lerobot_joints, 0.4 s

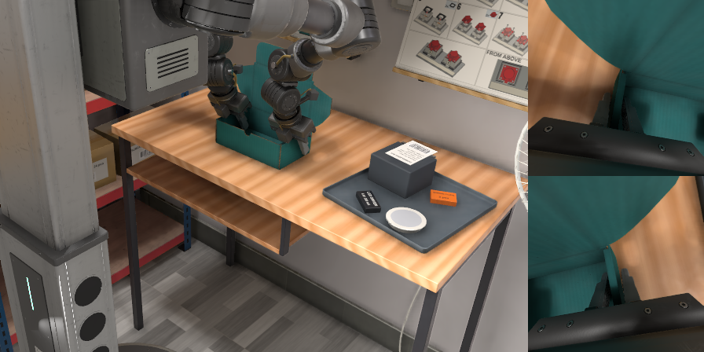R joints 75 7 -123 82 -44 -39 -18, 576 -87 831, 49 0 -87, 0 -100 0, 20. L joints 75 12 -124 86 -42 -40 -21, 574 121 831, 50 0 -87, 0 -100 0, 20. Torso joints 859. Base. Camera -614 -888 1584, 68 52 -51, 63 -77 5
{"right_j1.pos": 74.7, "right_j2.pos": 7.2, "right_j3.pos": -123.0, "right_j4.pos": 81.8, "right_j5.pos": -44.3, "right_j6.pos": -38.9, "right_j7.pos": -18.4, "right_grip.pos": 18, "left_j1.pos": 75.2, "left_j2.pos": 12.1, "left_j3.pos": -123.9, "left_j4.pos": 85.6, "left_j5.pos": -41.7, "left_j6.pos": -40.3, "left_j7.pos": -20.8, "left_grip.pos": 18, "t1.pos": 859.5, "forward.pos": 0.0, "left.pos": 0.0, "turn_left.pos": 0.0}

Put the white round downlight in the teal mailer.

{"right_j1.pos": 74.5, "right_j2.pos": 7.0, "right_j3.pos": -123.0, "right_j4.pos": 81.0, "right_j5.pos": -44.2, "right_j6.pos": -38.7, "right_j7.pos": -18.6, "right_grip.pos": 27, "left_j1.pos": 75.2, "left_j2.pos": 12.0, "left_j3.pos": -124.0, "left_j4.pos": 84.9, "left_j5.pos": -41.3, "left_j6.pos": -39.9, "left_j7.pos": -21.4, "left_grip.pos": 27, "t1.pos": 859.5, "forward.pos": 0.1, "left.pos": 0.0, "turn_left.pos": 0.0}
